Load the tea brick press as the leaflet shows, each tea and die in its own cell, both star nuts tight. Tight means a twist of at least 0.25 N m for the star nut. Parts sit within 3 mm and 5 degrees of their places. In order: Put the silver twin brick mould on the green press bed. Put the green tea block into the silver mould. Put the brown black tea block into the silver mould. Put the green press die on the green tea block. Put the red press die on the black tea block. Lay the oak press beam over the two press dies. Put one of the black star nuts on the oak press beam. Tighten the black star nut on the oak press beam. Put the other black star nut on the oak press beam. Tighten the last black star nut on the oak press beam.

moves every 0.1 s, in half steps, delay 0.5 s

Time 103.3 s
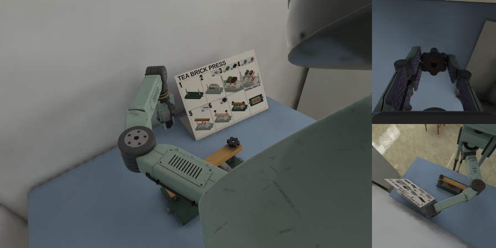C541 R463648429499600500577500564040e459593338

R507478454499428498500
R505478455497428499500
R507478454497428499500
R507478454500428500500
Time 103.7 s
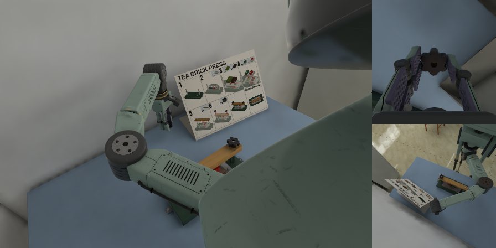C541 R464641419500600501533500594040e456587329

R507478454500426500500
R507480454499428498500
R507482454499430498500
R509480453500430500500e495496458
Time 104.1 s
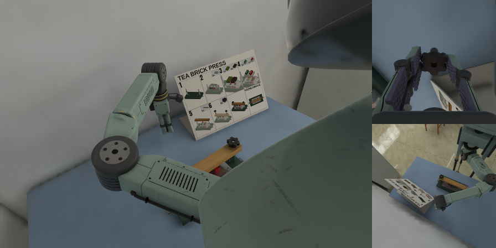C541 R465636409500600500480500598040e454582319

R509480453500428500500e496498459
R507482454499428498500e502488458
R506482452499428498500e500498458
R507482454497430499500e500498460
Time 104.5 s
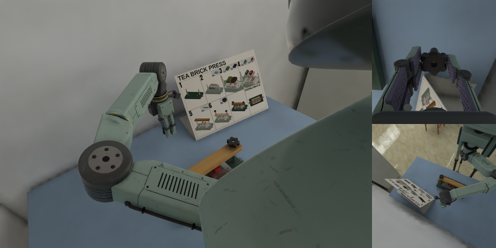C541 R467632399500600500432500574040e454576309

R507482454497430499500e506486458
R507482454500428500500e502498458
R506482452500426500500e503498455
R507484454499428498500e509488455
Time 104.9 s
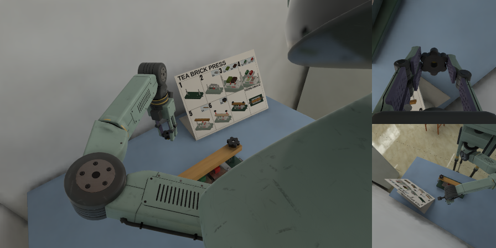C541 R469628389500600501404500529040e454573299

R509484453497428499500e506498458
R509484453498428501500e508498458
R508486451500428500500
R506486452500428500500e516488451
